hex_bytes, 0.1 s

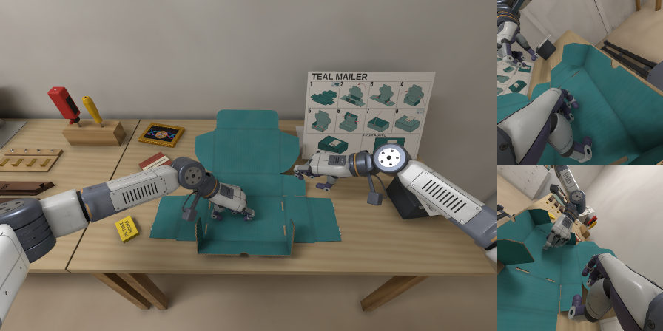R 170 548 428, -28 94 20, -90 -32 28, 25, tips 16 19 106, 16 74 107, 6 44 74, -10 40 66, -22 39 60. L -45 644 368, -1 100 1, -100 -1 2, 41, tips 15 -8 115, 15 -84 115, 6 -43 74, -10 -40 66, -21 -39 59. Base. Head 0 48. Camera 652, 0 74 67, 100 0 0

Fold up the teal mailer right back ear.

7D67EA8A18616FF6C7BEF800800800800800800800800800800800800800800800800800800800800800971800800800800800800800800800800800800800800800800800800800800
